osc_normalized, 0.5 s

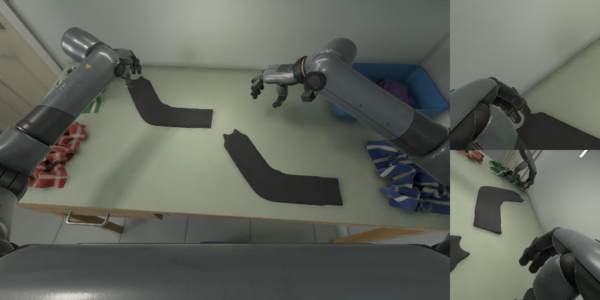R 568 -127 902, 9 8 -99, 55 83 11, 50, tips 17 14 124, 27 80 125, 6 80 124, -16 80 121. L 692 319 877, 6 -1 -100, -100 3 -6, 49, tips 17 -14 123, 27 -80 125, 6 -80 124, -16 -80 121. Base. Head 0 60. Camera 116 0 1370, 50 0 -87, 0 -100 0

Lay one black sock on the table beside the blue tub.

[-0.037, 0.647, -0.095, -0.105, 0.067, 0.438, -0.05, 0.000, 0.000, 0.000, 0.000, 0.000, 0.000, 0.000, 0.000, 0.000, 0.000, 0.000, 0.000, 0.065, 0.050, -0.042, -0.009, 0.033, 0.300, -0.03, 0.000, 0.000, 0.000, 0.000, 0.000, 0.000, 0.000, 0.000, 0.000, 0.000, 0.000, 0.000, 0.000, 0.000, 0.000, 0.000, 0.000]
